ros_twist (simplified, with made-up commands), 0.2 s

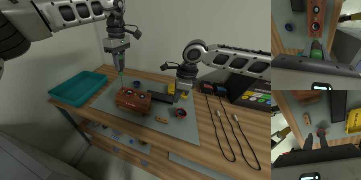R 425 -185 995, 0 -1 -100, 94 -35 1, 22. L 522 75 1107, 0 0 -100, -86 52 0, 29. Base. Head 0 40. Camera 125 1 1294, 77 1 -64, 1 -100 0

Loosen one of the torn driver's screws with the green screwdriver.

right_twist: {linear: {x: 0.000, y: 0.000, z: 0.000}, angular: {x: 0.00, y: 0.00, z: 0.00}}
right_gripper: {position: 0.022}
left_twist: {linear: {x: -0.001, y: 0.006, z: 0.000}, angular: {x: 0.00, y: 0.00, z: -2.26}}
left_gripper: {position: 0.000}
cmd_vel: {linear: {x: 0.000, y: 0.000}, angular: {z: 0.00}}
head: {pan: 0.00, tilt: 0.00}
